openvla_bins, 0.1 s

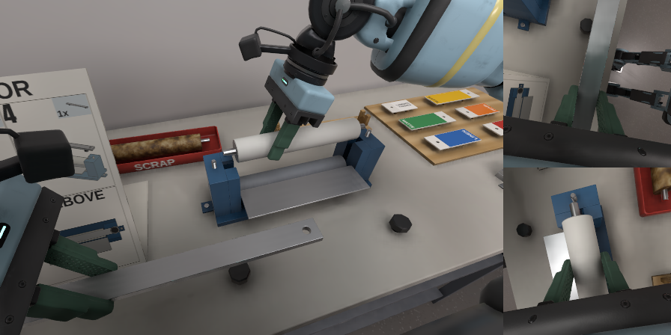R 32 -40 404, -34 73 59, -29 -68 68, 39. L -151 118 233, 33 60 73, 29 68 -68, 27. Base. Head -16 45. Camera 390, 0 -71 -70

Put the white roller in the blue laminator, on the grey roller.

128 130 130 128 128 128 0 128 128 128 128 128 128 0 128 128 128 128 128
